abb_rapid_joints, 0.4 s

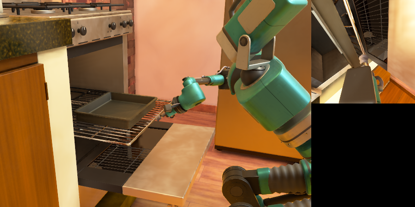R joints 72 74 -31 141 -153 79 -17, 487 -260 551, 78 -16 -60, -58 15 -80, 40. Torso joints 59. Camera 326 875 1006, 14 -94 -32, -99 -15 1
MoveAbsJ [72.0,73.6,-31.2,141.2,-152.9,79.3,-17.4], vmax, fine, tool0;
g_MoveTo 40.0;
Set_torso [59.2];

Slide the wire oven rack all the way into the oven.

MoveAbsJ [69.0,73.0,-33.0,141.6,-159.6,77.7,-15.3], vmax, fine, tool0;
